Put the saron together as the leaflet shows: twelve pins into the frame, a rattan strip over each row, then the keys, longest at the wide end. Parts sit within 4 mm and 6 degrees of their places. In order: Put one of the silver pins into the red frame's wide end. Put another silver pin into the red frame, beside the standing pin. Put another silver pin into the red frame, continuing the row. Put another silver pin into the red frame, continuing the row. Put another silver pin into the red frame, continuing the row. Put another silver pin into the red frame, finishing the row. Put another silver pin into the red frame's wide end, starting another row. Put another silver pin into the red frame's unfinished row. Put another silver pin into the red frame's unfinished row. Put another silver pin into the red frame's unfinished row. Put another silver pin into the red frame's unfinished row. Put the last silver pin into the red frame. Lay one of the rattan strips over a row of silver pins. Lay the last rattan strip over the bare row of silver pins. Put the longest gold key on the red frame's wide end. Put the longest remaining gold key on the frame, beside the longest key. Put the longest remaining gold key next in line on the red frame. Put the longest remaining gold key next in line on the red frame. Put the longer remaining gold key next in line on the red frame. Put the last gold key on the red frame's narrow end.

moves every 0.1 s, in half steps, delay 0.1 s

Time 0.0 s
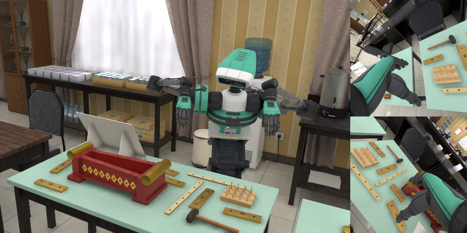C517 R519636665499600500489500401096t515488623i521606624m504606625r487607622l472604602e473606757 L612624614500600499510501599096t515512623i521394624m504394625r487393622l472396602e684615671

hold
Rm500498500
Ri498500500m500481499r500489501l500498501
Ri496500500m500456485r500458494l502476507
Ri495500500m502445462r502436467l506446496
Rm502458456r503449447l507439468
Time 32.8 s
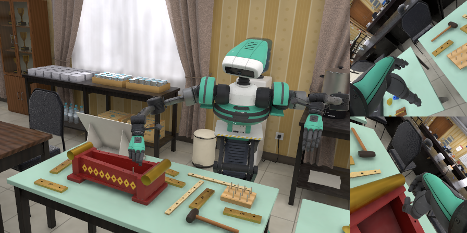C517 R465670599497599490508490401007t518531606i518562608m506544571r490541562l478540555e477627710 L655633593500600500544500590096t515512623i521394624m504394625r487393622l472396602e726603672

R608500510503500498500r500500502l500500502
R608500510r500500502
R610500509r500500502l500500501
R608502510501500497500r500499501l500500501
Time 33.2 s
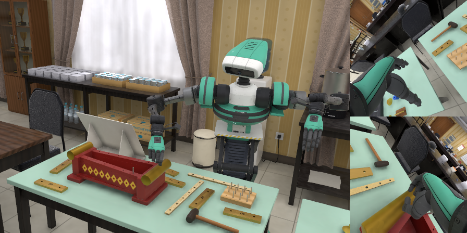C517 R488670601497600492507492401007t518531606i518562608m506544574r490541565l479538558e476626712 L655633593500600500544500590096t515512623i521394624m504394625r487393622l472396602e726603672

R608506510
R607514508502500499500
R605518509502500499500l501501501
R603524510
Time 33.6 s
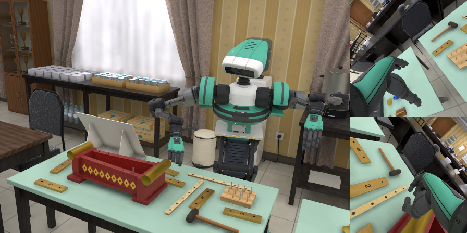C517 R512672602498600492506492400007t518531606i518562608m506544574r490540566l478538559e478632709 L655633593500600500544500590096t515512623i521394624m504394625r487393622l472396602e726603672

R602528509502500499500e527548464
R601532507
R600534508502500499500
R601536510
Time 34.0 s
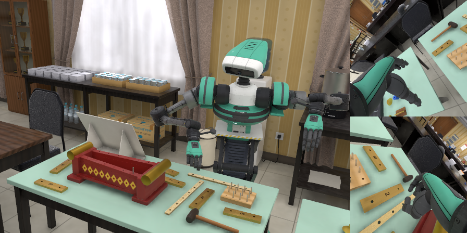C517 R534678604499600493506493400007t518531606i518562608m506544574r490540566l479539560e484642701 L655633593500600500544500590096t515512623i521394624m504394625r487393622l472396602e726603672

R601536510502502499500
R600536508502502499500
R597536508502500499500
R590534507502500499500
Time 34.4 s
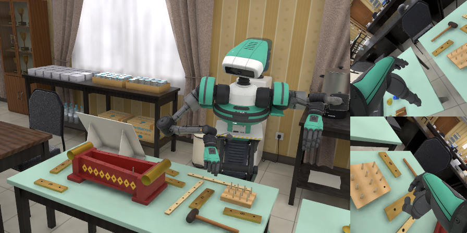C517 R555686606499600495505495400007t518531606i518562608m506544574r490540566l479539560e495654693 L655633593500600500544500590096t515512623i521394624m504394625r487393622l472396602e726603672

R573534506
R543534504e525516491
R517528504
R504514502
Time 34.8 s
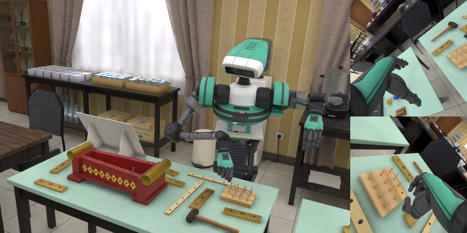C517 R570694607500600496505496400007t518531606i518562608m506544574r490540566l479539560e505661689 L655633593500600500544500590096t515512623i521394624m504394625r487393622l472396602e726603672

hold
R500500500
hold
R502506499
R506520498499500498500
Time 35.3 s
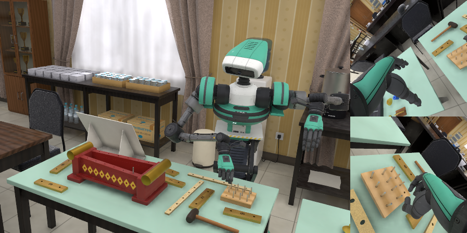C517 R571696607500600496505496400007t518531606i518562608m506544574r490540566l479539560e505662689 L655633593500600500544500590096t515512623i521394624m504394625r487393622l472396602e726603672

R508530497
R506534498
R504534500
R503532501
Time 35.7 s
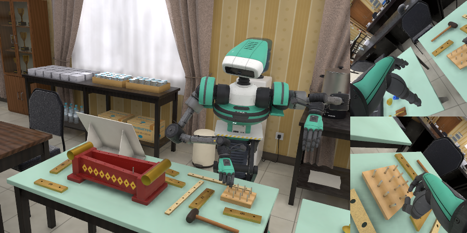C517 R572701607500600495505495400007t518531606i518562608m506544574r490540566l479539560e507663690 L655633593500600500544500590096t515512623i521394624m504394625r487393622l472396602e726603672

R500522500
R500510500
R500502500
hold
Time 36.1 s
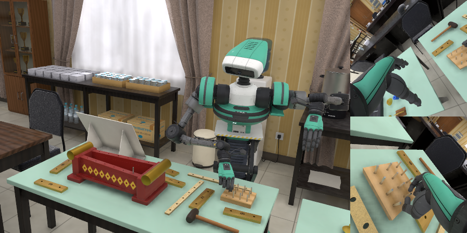C517 R572706607500600495505495400007t518531606i518562608m506544574r490540566l479539560e508664691 L655633593500600500544500590096t515512623i521394624m504394625r487393622l472396602e726603672

Rt500505500i500495500
hold
Ri501495500
Ri501495500
Rt500501500i501495500
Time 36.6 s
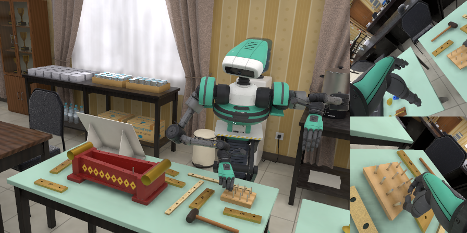C517 R572706607500600495505495400000t518536606i518558608m506544574r490540566l479539560e508664691 L655633593500600500544500590096t515512623i521394624m504394625r487393622l472396602e726603672

Rt500501500i500495499
Rt500498500i500499499
R500500500502500499500t500501498i500498498m500500498r500500498l500500498
Rt500503498m500500497r500500497
